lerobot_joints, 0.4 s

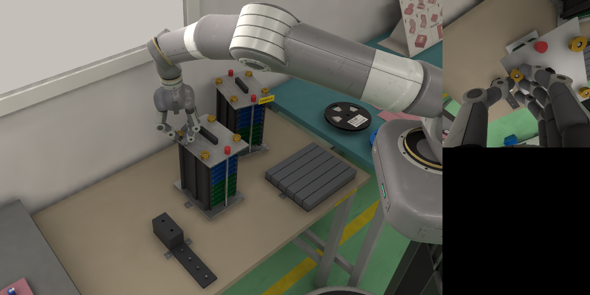R joints -7 68 -49 77 29 72 94, 654 -245 1024, -7 -2 -100, -95 -29 7, 6, tips 0 -15 175, 30 14 178, 0 15 178, -30 7 176. Torso joints 972. Base. Camera 419 706 1826, 9 -75 -66, -99 -13 1
{"j1.pos": -6.8, "j2.pos": 67.8, "j3.pos": -48.8, "j4.pos": 76.6, "j5.pos": 29.4, "j6.pos": 72.1, "j7.pos": 94.2, "grip.pos": 4, "thumb_x.pos": 0.0, "thumb_y.pos": -14.8, "thumb_z.pos": 175.3, "index_x.pos": 30.3, "index_y.pos": 13.6, "index_z.pos": 178.3, "middle_x.pos": 0.0, "middle_y.pos": 14.9, "middle_z.pos": 177.5, "ring_x.pos": -30.3, "ring_y.pos": 7.3, "ring_z.pos": 175.5, "t1.pos": 971.6, "forward.pos": 0.0, "left.pos": 0.0, "turn_left.pos": 0.0}

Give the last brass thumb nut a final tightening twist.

{"j1.pos": -7.2, "j2.pos": 71.7, "j3.pos": -54.2, "j4.pos": 73.5, "j5.pos": 33.8, "j6.pos": 79.1, "j7.pos": 118.4, "grip.pos": 0, "thumb_x.pos": 0.0, "thumb_y.pos": -7.6, "thumb_z.pos": 172.7, "index_x.pos": 30.3, "index_y.pos": 6.6, "index_z.pos": 176.3, "middle_x.pos": 0.0, "middle_y.pos": 10.2, "middle_z.pos": 175.6, "ring_x.pos": -30.3, "ring_y.pos": 8.6, "ring_z.pos": 176.4, "t1.pos": 971.6, "forward.pos": 0.0, "left.pos": 0.0, "turn_left.pos": 0.0}
